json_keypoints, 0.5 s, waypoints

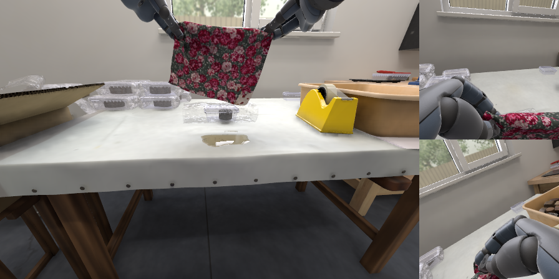R 695 -175 1001, 62 64 -46, 71 -70 -1, 0, tips 18 39 106, 26 42 107, 7 42 107. L 701 31 999, 6 -66 -75, -100 -8 -1, 0, tips 16 -35 105, 26 -41 107, 7 -41 107. Head -5 23. Camera 280 -8 915, 92 -7 -40, -8 -100 0
{"right": {"points": [620.1, -251.3, 1055.9, 687.8, -168.0, 1001.3, 702.0, -182.0, 1001.1], "thumb": [17.7, 38.8, 105.9], "index": [26.3, 41.9, 107.5], "middle": [7.2, 42.0, 107.5]}, "left": {"points": [694.1, 110.3, 1088.0, 691.3, 29.9, 998.5, 711.3, 31.5, 998.6], "thumb": [15.9, -34.8, 105.4], "index": [26.3, -41.5, 107.2], "middle": [7.2, -41.5, 107.2]}, "head": [-0.080, 0.402]}

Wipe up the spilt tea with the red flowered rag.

{"right": {"points": [619.7, -251.6, 1055.5, 687.3, -168.3, 1000.9, 701.5, -182.3, 1000.7], "thumb": [21.8, 72.4, 86.2], "index": [26.3, 18.5, 90.9], "middle": [7.2, 27.6, 98.9]}, "left": {"points": [693.3, 110.2, 1087.2, 690.6, 29.7, 997.6, 710.5, 31.4, 997.8], "thumb": [21.4, -67.1, 86.5], "index": [26.3, -18.3, 90.6], "middle": [7.2, -27.3, 98.6]}, "head": [-0.080, 0.404]}
